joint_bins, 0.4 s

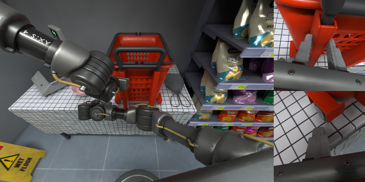R joints 54 -18 -79 57 -3 -105 -73, 598 76 68, 63 -48 -62, -61 -80 0, 0. L joints 124 -1 -116 125 -61 -43 12, 540 -26 309, 78 -34 -53, -40 -92 0, 28. Torso joints 705. Camera 130 -16 642, 68 -14 -72, -21 -98 0

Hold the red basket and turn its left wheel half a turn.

131 130 124 119 126 139 129 0 136 108 134 114 113 148 153 0 128
